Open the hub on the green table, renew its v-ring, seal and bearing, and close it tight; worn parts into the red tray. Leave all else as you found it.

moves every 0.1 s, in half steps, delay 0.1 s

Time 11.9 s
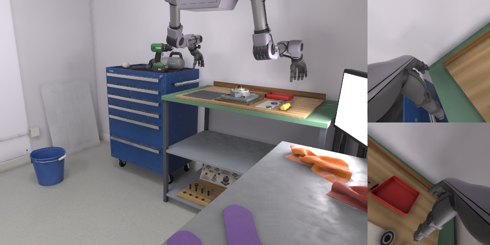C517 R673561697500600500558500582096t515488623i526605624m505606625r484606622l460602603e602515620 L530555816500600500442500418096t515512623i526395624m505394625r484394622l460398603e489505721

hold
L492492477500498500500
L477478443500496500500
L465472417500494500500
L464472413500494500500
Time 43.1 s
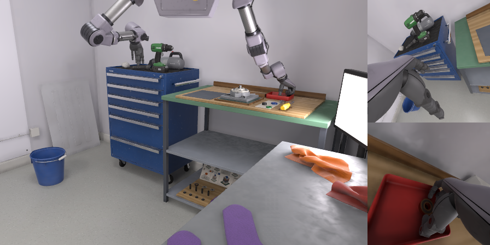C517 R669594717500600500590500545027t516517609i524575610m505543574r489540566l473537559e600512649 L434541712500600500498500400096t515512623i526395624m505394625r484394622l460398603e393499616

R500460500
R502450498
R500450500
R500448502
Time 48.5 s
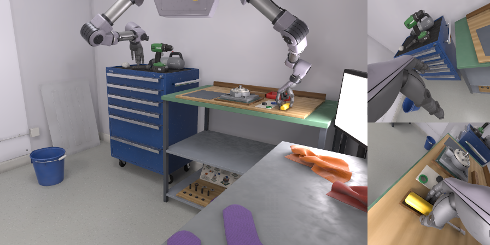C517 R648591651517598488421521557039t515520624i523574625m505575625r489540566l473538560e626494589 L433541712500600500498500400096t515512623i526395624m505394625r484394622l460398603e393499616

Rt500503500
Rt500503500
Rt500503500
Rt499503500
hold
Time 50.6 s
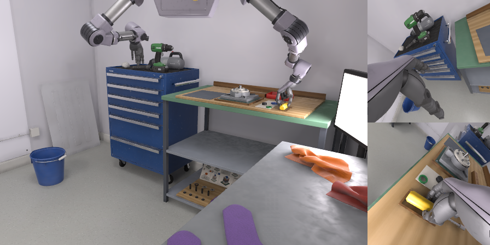C517 R648591652517598488420521557025t515533623i523573625m505574625r488541561l473538556e626494589 L433541712500600500498500400096t515512623i526395624m505394625r484394622l460398603e393499616

R504450498t502515495i499491498
R502434500t502517494i499490498m500492498r500500499
R500428500t502518494
R500436500t502519493i499490498m500491498
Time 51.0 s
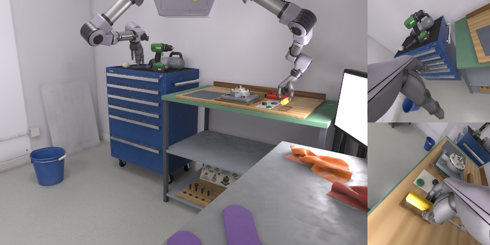C517 R648581651517598488421521557024t515533623i523571625m505572625r488541560l473538555e634481586 L434541712500600500498500400096t515512623i526395624m505394625r484394622l460398603e393499616

R498460502t502520493i499489498l500501499
Rt502522492i499488497m500490497r500501499
hold
Rt503524491i499487497m500488497
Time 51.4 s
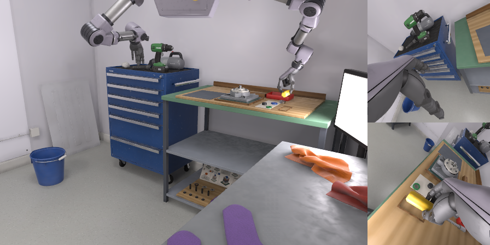C517 R648572651517598488421521557024t515533623i523571625m505572625r488541560l473539554e642464590 L434541712500600500498500400096t515512623i526395624m505394625r484394622l460398603e393499616

R502498500t503525490i499486497m500488496r500500499l500500499
R500492500t504526489m500487496e502488502 L500494500e500494500
R500480500e502478502 L500480500e500480500
R500466500t504528488i499485496e500466500 L500466500e500466500
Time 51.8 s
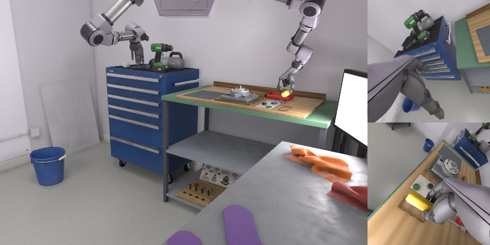C517 R648572651517598488421521557023t515533624i523571625m505572625r488542558l472539553e643464590 L434540712500600500498500400096t515512623i526395624m505394625r484394622l460398603e393499616

R500454500t504529487i499484496m500486495r500500499e504448504 L500456500e496454502
R500444500e513424517 L500446500e483440509
R500448500t504531486i499483495m500485495l500500499e513428517 L500448500e483442509
R502456500e504450504 L500456500e496454502
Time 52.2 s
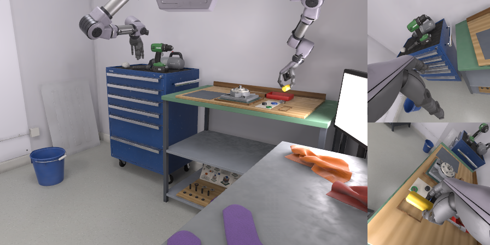C517 R648563651517598488421521557023t515533623i523571625m505572625r488542558l472539553e644453592 L434531712500600500498500400096t515512623i526395624m505394625r484394622l460398603e391489617

R500462498t505532485i499482495m500484494r500501499e498464498 L500462500e502462498
R500460498t505533484l500501499e500460500 L500460500e500460500
R500458500t505534483i499481495m500483494e500456502 L500458502e500458500
R500458500t505535482i498481494e500460498 L500460500e502460498
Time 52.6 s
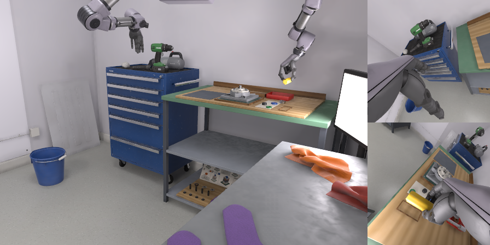C517 R648554651517598488421521557023t515533624i523571625m505571625r488543557l472540552e644442593 L434522712500600500498500400096t515512623i526395624m505394625r484394622l460398603e390480617

R500458500e500458500 L500460500e502460498
R500456500e500458500 L500458500e500458500
R500458500e498462498 L500458500e502458498
R500460500e496464496 L500460500e504460498
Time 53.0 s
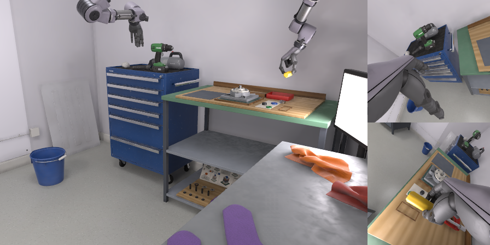C517 R648544651517598488421521557022t515534623i523571625m505571625r488543556l472540551e644433593 L434513712500600500498500400096t515512623i526395624m505394625r484394622l460398603e390471617

R502464500e493476489 L500464500e510468495
R500476500e487496483 L500476500e519480491
R500488500e491504487 Le513490493
hold
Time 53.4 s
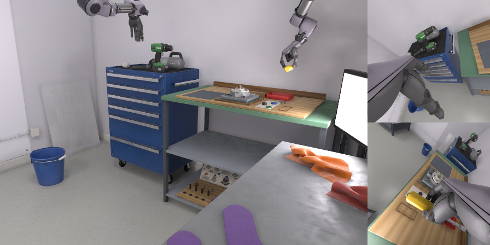C517 R648537651517598488421521557022t515534623i523571625m505571625r488543556l472540551e643428591 L434506712500600500498500400096t515512623i526395624m505394625r484394622l460398603e392464616

hold
hold
hold
R466496528507504511500
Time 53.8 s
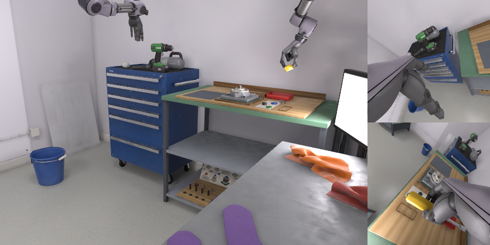C517 R648537651517598488421521557022t515534623i523571625m505571625r488543556l472540551e642429590 L434506712500600500498500400096t515512623i526395624m505394625r484394622l460398603e393464616

R432492553513508521500t506535482i498480494m500482493r500500499
R415490568514508527500
R421490565514508525500
R421490565516508525500
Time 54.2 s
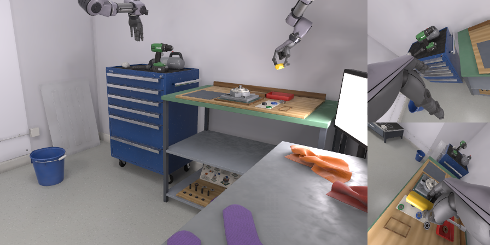C517 R636536660504600494421507561022t515534623i523571625m505571625r488543556l472540551e639437589 L434505712500600500498500400096t515512623i526395624m505394625r484394622l460398603e393464616

R419492565516508527500
R419492565516508527500
R419492565516508525500
R419492565516508525500
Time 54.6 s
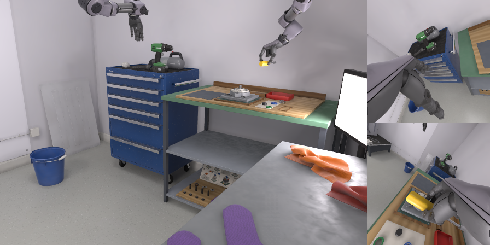C517 R619534675485599506426485565022t515534623i523571625m505571625r488543556l472540551e631452589 L434505712500600500498500400096t515512623i526395624m505394625r484394622l460398603e393464616

R419492565514508525500
R419492565514508525500
R419492563516508525500
R419492565516508527500
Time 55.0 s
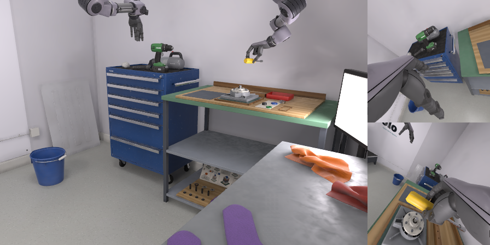C517 R601532689469593517434465567022t515534623i523571625m505571625r488543556l472540551e619467592 L434505712500600500498500400096t515512623i526395624m505394625r484394622l460398603e393464616

R419494565514508527500
R419494565514508525500
R419494563516508525500
R419494563516508525500
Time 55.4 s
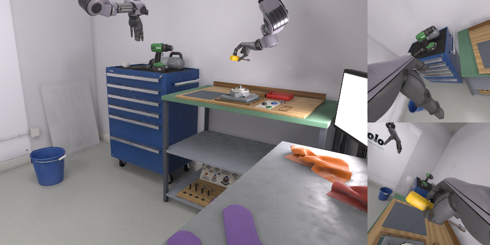C517 R583531703453583530447446565022t515534623i523571625m505571625r488543556l472540551e604480600 L434505712500600500498500400096t515512623i526395624m505394625r484394622l460398603e393464616

R417494564516508525500
R419492565514508525500
R419494565514510527500
R417494564514510527500
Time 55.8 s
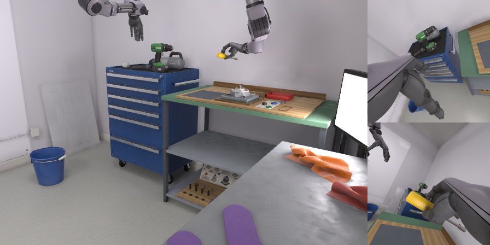C517 R565529717440569541462430561022t515534623i523571625m505571625r488543556l472540551e589488610 L434505712500600500498500400096t515512623i526395624m505394625r484394622l460398603e393464616

R415494564516508525500
R419494565516508523500
R417496566514508525500
R419496563514508525500
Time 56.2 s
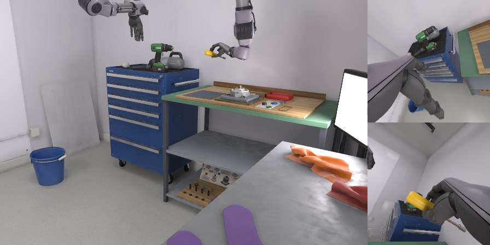C517 R546527732432551553480418554022t515534623i523571625m505571625r488543556l472540551e574491623 L434505712500600500498500400096t515512623i526395624m505394625r484394622l460398603e393464616

R424494559514508523500
R453496537509504515500t507536481
R483498513
hold
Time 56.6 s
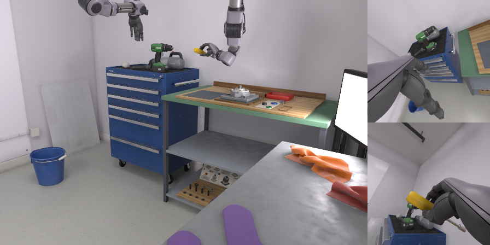C517 R531525744428534560497411546022t515534623i523571625m505571625r488543556l472540551e566489638 L433505712500600500498500400096t515512623i526395624m505394625r484394622l460398603e393464616

hold
hold
hold
R502502500
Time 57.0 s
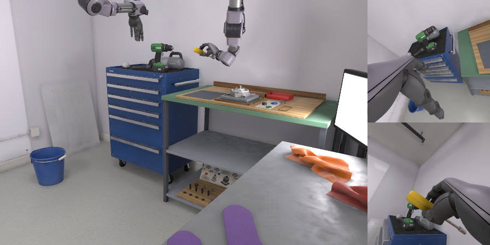C517 R531526744428534560497412546022t517533624i523571625m505571625r488543556l472540551e566489638 L434505712500600500498500400096t515512623i526395624m505394625r484394622l460398603e393464616

R504502500
hold
hold
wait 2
Rt504536481m500484494 B500499496
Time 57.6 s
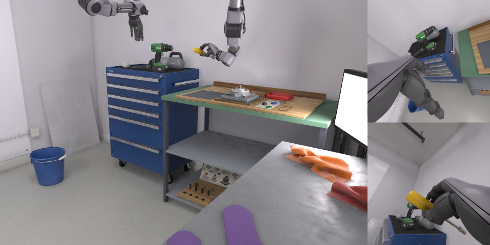C517 R532526744427534560497412547022t517533624i523571625m505571625r488543556l472540551e566489638 L434505712500600500498500400096t515512623i526395624m505394625r484394622l460398603e393464616

B501499488
B501498479
B501497470
B502496462
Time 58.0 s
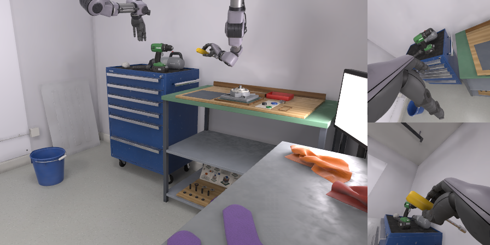C517 R538526743430534563499412547022t515533623i523571625m505571625r488543556l472540551e567489636 L438505715500600500493500400096t515512623i526395624m505394625r484394622l460398603e394464620

B502496455
B502495447
B502495441
R500500500 B503494435
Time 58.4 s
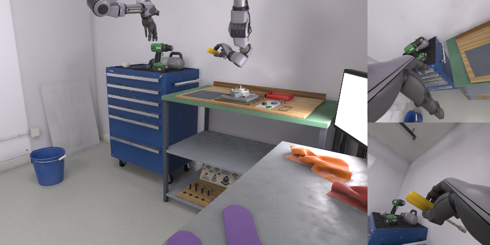C517 R558526737440534572505412546022t515533623i523571625m505571625r488543556l472540551e571489628 L455505724500600500479500402096t515512623i526395624m505394625r484394622l460398603e397464635

B503494431
B503493426
B503492421
B503492419
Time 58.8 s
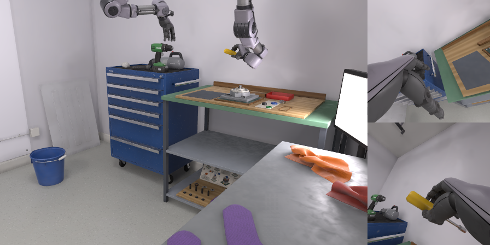C517 R585526724456534583515412544022t515533623i523571625m505571625r488543556l472540551e575489615 L482505733500600500459500409096t515512623i526395624m505394625r484394622l460398603e406464657

B503492418
B503492416
B503492415
B503492417
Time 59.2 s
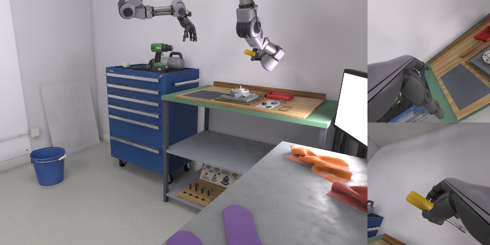C517 R613526702478534591525412539022t515533623i523571625m505571625r488543556l472540551e577489599 L515505736500600500438500421096t515512623i526395624m505394625r484394622l460398603e423464681

B503492417
B503493422
B503493426
B503494430
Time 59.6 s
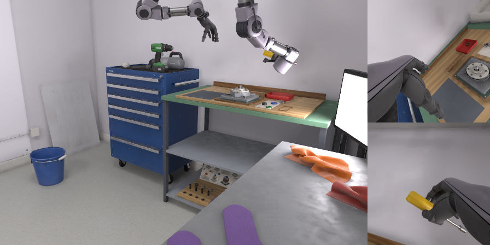C517 R634526675500534594534412532022t515533623i523571625m505571625r488543556l472540551e574489583 L547505731500600500421500439096t515512623i526395624m505394625r484394622l460398603e444464700

B502494435
B502494441
B502495448
B502496454
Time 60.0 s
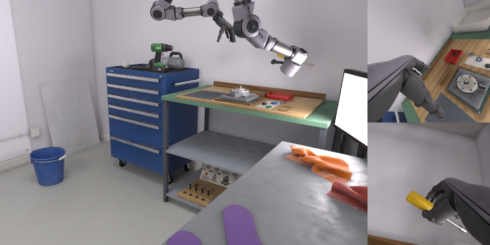C517 R645526650518534592539412525022t515533623i523571625m505571625r488543556l472540551e569489571 L571506722500600500411500455096t515512623i526395624m505394625r484394622l460398603e465464711

B502497463
B501497471
B501498479
B501499487
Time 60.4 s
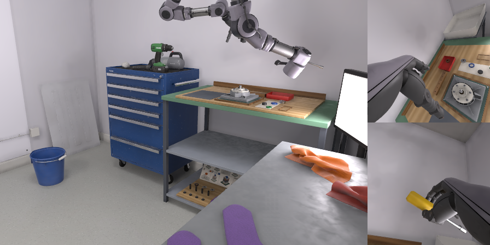C517 R649526636528534590542412521022t515533623i523571625m505571625r488543556l472540551e565489564 L583505715500600500407500464096t515512623i526395624m505394625r484394622l460398603e478464715

hold
hold
hold
hold
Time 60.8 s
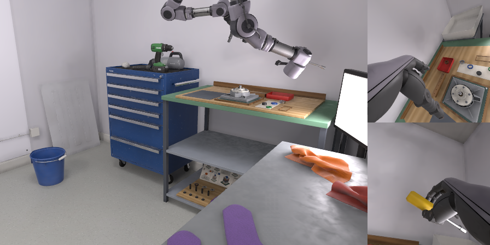C517 R650526634529534589542412520022t515533623i523571625m505571625r488543556l472540551e564489563 L585505714500600500406500466096t515512623i526395624m505394625r484394622l460398603e480464716

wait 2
Lr501513501l501503502
Lr503539494l505524506
Lr505560468l511555493
Lr503549451l512558464
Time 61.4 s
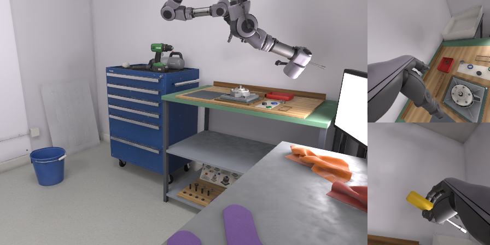C517 R650526634529534589542412520022t515533623i523571625m505571625r488543556l472540551e564489563 L585505714500600500406500466096t515512623i526395624m505394625r486412622l462406607e480464716

Lr501522454l506534452
Lr500504476
Ll500500490
Lt500499500i500501500m500501500r500500498l500499497
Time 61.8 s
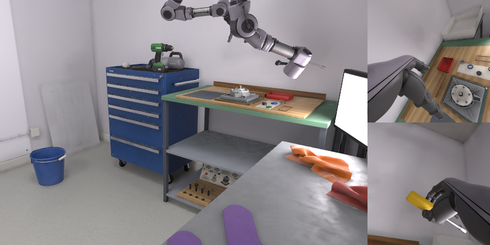C517 R650526634529534589542412520022t515533623i523571625m505571625r488543556l472540551e564489563 L585505714500600500406500466096t515512623i526395624m505394625r489460568l473463563e480464716

L531508499500504500500t500496501i500504501m500504500
L575520496500512500500t500493501i499507501m500507500
L605526484500518500500t500491501i499509501m500510500l500500499
L606526477503522499500t500490500i499509500m500510500
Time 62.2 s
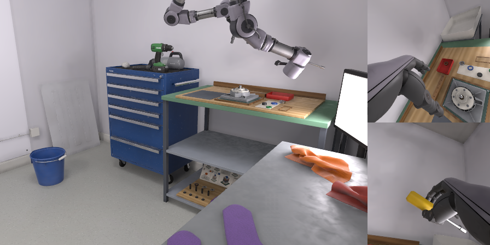C517 R650526634529534589542412520022t515533623i523571625m505571625r488543556l472540551e564489563 L592508713500600499405500469095t515508624i525399625m505398625r489460566l473462560e488475707

L591524457502526486500t500490500i499509500m500511500
L576522434503534466500t500490500i499510500m500511500
L551520416503538451500t500494500i500504500m500505500
L533518403503540442500t500494500i500503500m500505500
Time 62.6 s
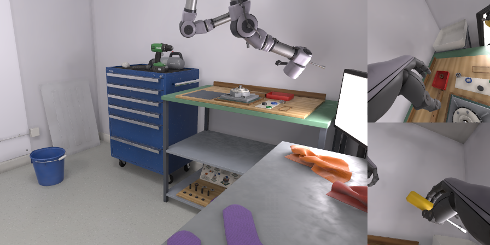C517 R650526634529534589542412520022t515533623i523571625m505571625r488543556l472540551e564489563 L612513704511599500401511489068t515495624i524412626m505412625r489460566l473462560e507489685

L519514394502538439500t500498500i500499500m500501500
L516514392501538436500t500487499i500506499m500507499r500500498l500500499
L513512407501534443500t500499500i500501500m500501500r500500499l500501500
L511512421500530449500i500502500r500500501l500500501
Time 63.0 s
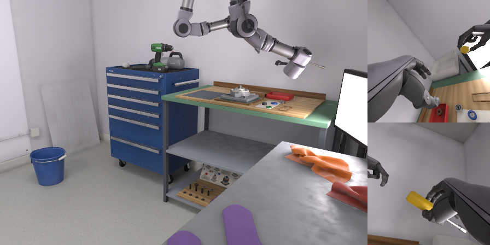C517 R650526634529534589542412520022t515533623i523571625m505571625r488543556l472540551e564489563 L620516682550586493416551517057t515488624i524415626m505417625r489460566l473462559e499489667

L511512426500530453500r500500501l500500501
L510512427498528457500
L512510433499528460500
L513512431500528458500
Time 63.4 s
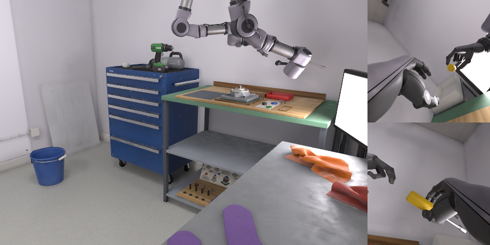C517 R650526634529534589542412520022t515533623i523571625m505571625r488543556l472540551e564489563 L625517664574565481443575533058t515489624i524417626m505417625r489460566l473463560e498489670

L516514419501534452500
L519514414501536447500
L512506446499524464500
L502502481
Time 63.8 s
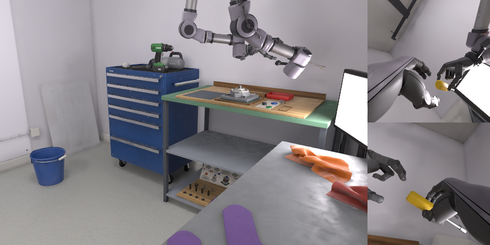C517 R650526634529534589542412520022t515533623i523571625m505571625r488543556l472540551e564489563 L629519647586537464480588543058t515490624i524417626m505417625r489460566l473463560e510491672

hold
hold
hold
hold
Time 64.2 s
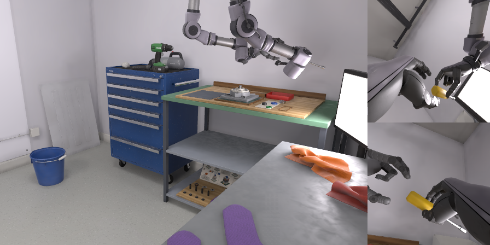C517 R650526634529534589542412520022t515533623i523571625m505571625r488543556l472540551e564489563 L629519644586532460487589543058t515490624i524417626m505417625r489460566l473463560e513492672

hold
hold
L520506494493500501500
L542510487488498503500
L554510484487498505500
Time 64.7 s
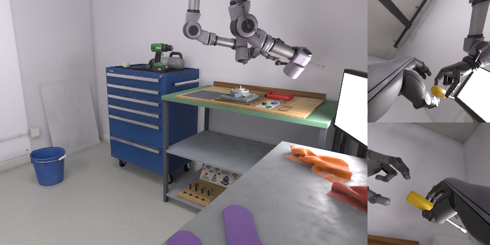C517 R650526634529534589542412520022t515533623i523571625m505571625r488543556l472540551e564489563 L630519644586532459487590542058t515490624i524417626m505417625r489460566l473463560e515492672

L549512486488498506500
L540512486492498503500
L531510486
L518506491
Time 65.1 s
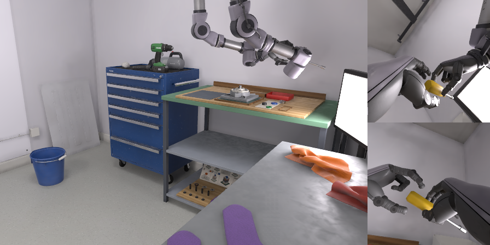C517 R650526634529534589542412520022t515533623i523571625m505571625r488543556l472540551e564489563 L641522640586530458484593534058t515490624i524417626m505417625r489460566l473463560e526492669

L505502498
hold
Rt504537480i499481494m500484495
Lt500498500i500501500m500502500
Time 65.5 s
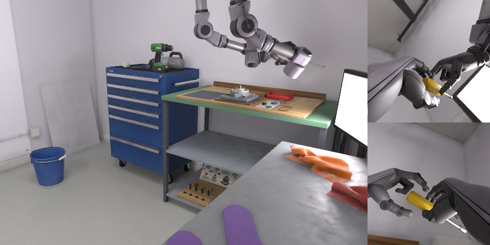C517 R650526634529534589542412520022t515533623i523571625m505571625r488543556l472540551e564489563 L643522639586530458484593534058t515490624i524417626m505417625r489460566l473463560e529492668

Lt500494500i500505500m500505500
Lm500505500
Lt500495500i500505500m500505500
Rt508536481m500482494 Lt500496500i500505500m500505500
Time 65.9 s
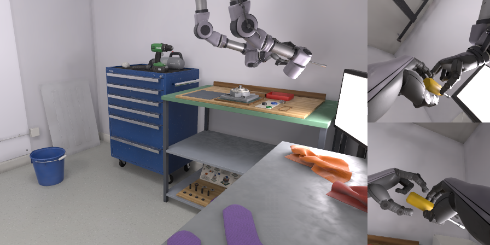C517 R650526634529534589542412520022t513534623i523570625m505572625r488543556l472540551e564489563 L643522639586530458484593534049t515485624i523421626m505421625r489460566l473463560e529492668

Lt500496500i499505500m500505500
Lt500496500i499506500m500505500
Lt500496500i499506500m500505500
Lt500496500i499506500m500505500
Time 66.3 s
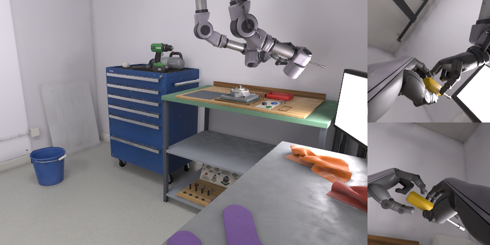C517 R650526634529534589542412520022t514534623i523571625m505572625r488543556l472540551e564489563 L643522639586530458484593534038t515480624i523427626m505427625r489460566l473463560e529492668

Lt500496500i499506500m500505500
Lt500496500i499506500m500505500
Lt500496500i499506500m500505500
Lt500499500i500502500m500505500
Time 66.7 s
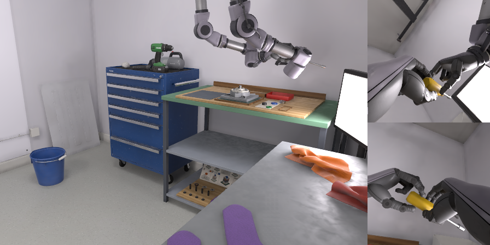C517 R650526634529534589542412520022t514534623i523571625m505572625r488543556l472540551e564489563 L643522639586530458484593534027t515476624i522435626m505433625r489460566l473463560e529492668

Lt500501500m500505500
Lm500505500
Lt501484496i499510497m500506497r500500499l500500498
Lt502471491i499516495m500510495r500500497
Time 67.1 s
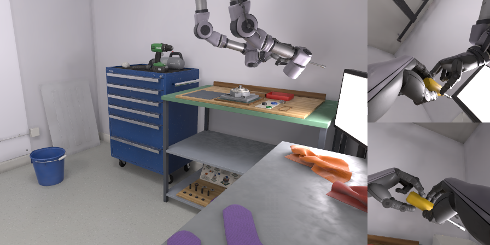C517 R650526634529534589542412520022t514534623i523570625m505571625r488543556l472540551e564489563 L643522639586530458484593534025t515477625i522436626m505438626r489460566l473463560e529492668

Lt503469489i499517494m500511494l500500497
Lt503471490m500512494r500500497
Li499518494r500500497l500500498
Lr500500497l500500498
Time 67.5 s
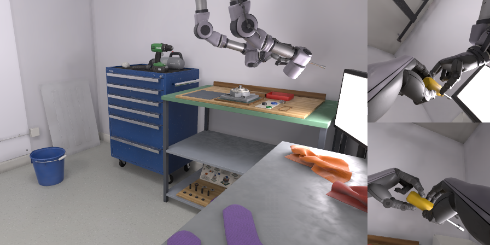C517 R650526634529534589542412520022t515534623i523570625m505571625r488543556l472540551e564489563 L643522639586530458484593534020t515473624i522437626m505439625r489460563l473463557e529492668

Lr500500497l500500498
hold
Rt505529487i499486497m500487496 Lt504472490r500499497l500499498
Rt502510497i500495499m500495499
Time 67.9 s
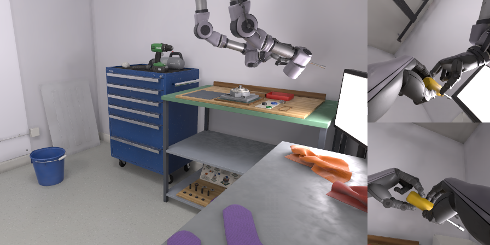C517 R650526634529534589542412520022t515534623i523570625m505571625r488543556l472540551e564489563 L643522639586530458484593533020t515473624i522437626m505439625r489460559l473463555e529492668

Rt500499500i500501500m500501500
Lr500499499l500499498
Ri500501500m500501500
Rt500501500i500501500m500501500
